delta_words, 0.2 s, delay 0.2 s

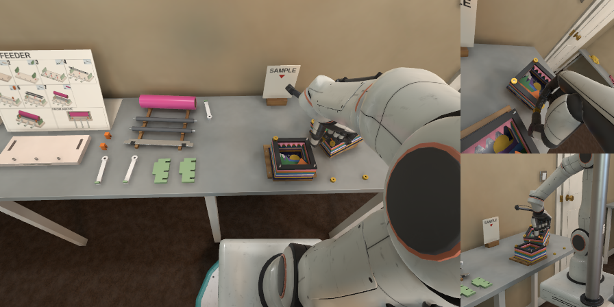R 314 590 472, 1 100 -1, 86 0 50, 2, tips 25 50 154, 26 83 156, 9 64 89, -14 61 79, -31 59 72. Base. Head 0 54. Camera 1473, 0 81 58, 100 0 0

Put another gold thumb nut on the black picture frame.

R left 23 up 10 away 18 ccw 14 close 2t500505498i501495498m500500500r500500500l501499500 B500500500
